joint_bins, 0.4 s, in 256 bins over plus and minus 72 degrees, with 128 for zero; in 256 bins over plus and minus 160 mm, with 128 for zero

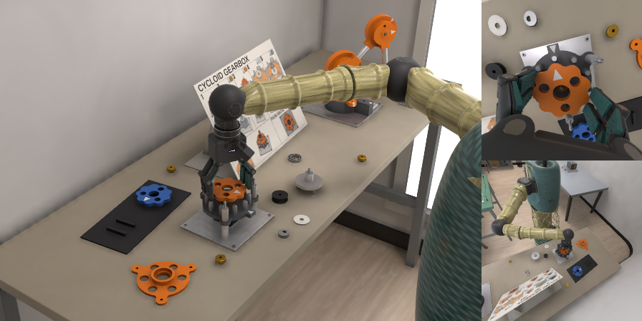R joints 85 37 95 101 86 92 -89, 752 -93 959, 0 1 -100, 46 89 1, 92. Torso joints 662. Base. Camera -121 1034 1888, 51 -69 -51, -80 -60 1

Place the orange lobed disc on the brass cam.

127 128 127 128 127 127 128 188 128 128 128 128
